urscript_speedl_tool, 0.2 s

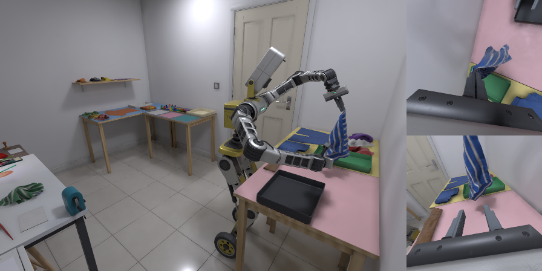R 627 483 949, 62 26 74, 77 0 -64, 43. L 786 254 1107, 39 87 -31, -67 50 55, 2. Base. Camera 1429, -1 34 94, 100 2 0

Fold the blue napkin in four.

speedl(in_tool([0.000, 0.000, 0.000, 0.00, 0.00, 0.00]), a=5) # right
rq_move(156) # right
speedl(in_tool([0.000, 0.000, 0.000, 0.00, 0.00, 0.00]), a=5) # left
rq_move(255) # left
set_base([0.000, 0.000, 0.00])
